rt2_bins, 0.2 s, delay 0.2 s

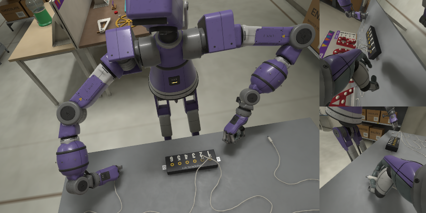R 329 -367 19, -45 -7 -89, -15 99 -1, 1, tips 18 34 106, 19 56 108, 7 44 66, -10 41 59. L 305 235 72, 46 17 -87, -32 95 2, 16, tips 17 -25 107, 17 -69 108, 6 -43 74, -10 -40 66. Base. Camera 736 -30 941, -64 -6 -77, 9 98 -15

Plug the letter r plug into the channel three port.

0 128 128 128 128 128 128 254 128 128 128 128 128 128 128 128 128 128 128 128 129 138 129 124 141 126 212 128 128 128 128 128 128 128 128 128 128 128 128 128 128 128
